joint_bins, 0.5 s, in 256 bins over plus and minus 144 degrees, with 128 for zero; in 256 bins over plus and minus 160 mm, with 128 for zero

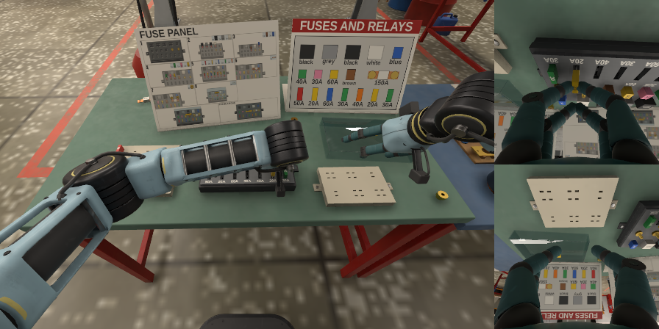R joints 65 80 -58 130 -111 77 138, 474 -296 170, 50 1 -87, -2 100 0, 41, tips 18 -29 131, 19 29 131, -19 66 131, -19 -66 131. L joints 66 5 -79 92 -145 93 172, 506 -69 78, 53 -1 -85, -4 100 -3, 2, tips 18 7 130, 19 -11 130, -19 -6 130, -19 4 130. Torso joints 697. Base. Head 0 52. Camera 129 -2 541, 62 0 -78, 0 -100 0

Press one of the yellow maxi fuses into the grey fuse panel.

128 128 128 128 128 128 128 94 128 128 128 128 128 128 128 128 128 128 128 128 128 127 127 127 128 129 128 0 128 128 128 128 128 128 128 128 128 128 128 128 128 128 128 128 128 128
